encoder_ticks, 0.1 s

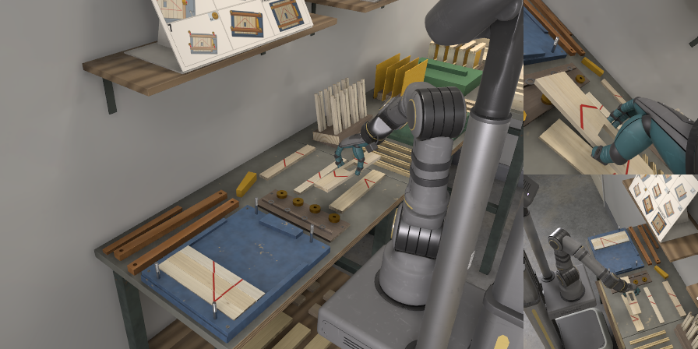R joints 70 -10 21 131 47 41 -78, 350 -195 100, -1 0 -100, 100 -3 0, 40, tips 13 12 104, 17 65 105, 3 65 105. Torso joints 418. Base. Camera -238 831 807, 56 -64 -53, -76 -66 -1
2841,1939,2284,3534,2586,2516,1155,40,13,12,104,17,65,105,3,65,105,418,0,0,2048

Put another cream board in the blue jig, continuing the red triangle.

2790,1966,2408,3501,2507,2392,1405,25,14,28,102,17,55,104,3,59,104,418,0,0,2048
